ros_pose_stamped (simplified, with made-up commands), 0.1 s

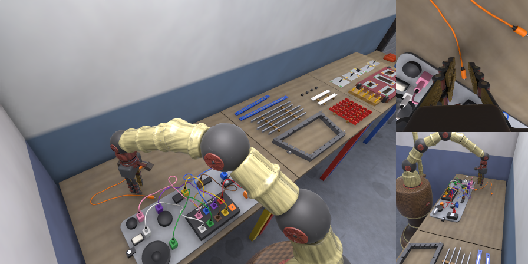R 596 400 897, -4 -6 -100, 82 -58 0, 28. Base. Camera 31 411 1755, 64 -31 -70, -38 -92 6
pose: {position: {x: 0.5958, y: 0.4003, z: 0.8975}, orientation: {x: 0.888, y: 0.459, z: -0.030, w: 0.018}}
gripper: {position: 0.0275}
base: {forward: 0.0000, left: 0.0000, turn_left: 0.000}

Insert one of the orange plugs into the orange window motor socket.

pose: {position: {x: 0.5942, y: 0.3982, z: 0.8934}, orientation: {x: 0.886, y: 0.462, z: -0.030, w: 0.018}}
base: {forward: -0.0001, left: 0.0000, turn_left: 0.000}
